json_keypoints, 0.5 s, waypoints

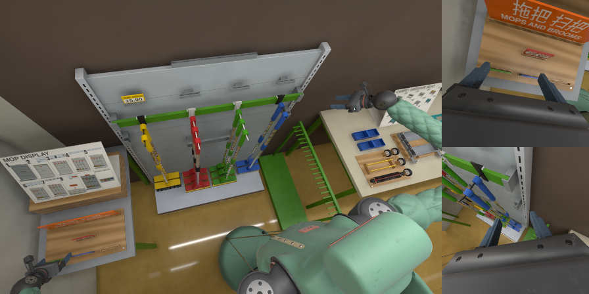R 564 -585 472, 65 30 -70, 43 -90 0, 60. L 568 941 138, 45 -13 -88, -26 -96 0, 102. Base. Camera 295 339 1355, 32 -27 -91, -48 -87 9
{"right": {"points": [486.0, -621.9, 556.2, 546.7, -549.2, 472.3, 580.8, -621.4, 472.4]}, "left": {"points": [513.8, 956.3, 244.3, 552.0, 882.2, 138.6, 584.2, 999.9, 138.2]}, "base": [0.0, 0.0, 0.000]}

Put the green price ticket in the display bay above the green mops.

{"right": {"points": [486.2, -621.8, 556.1, 546.8, -549.1, 472.3, 580.9, -621.3, 472.3]}, "left": {"points": [498.7, 1013.4, 207.7, 536.9, 939.9, 101.6, 568.8, 1057.7, 101.7]}, "base": [0.0, -0.1, 0.000]}
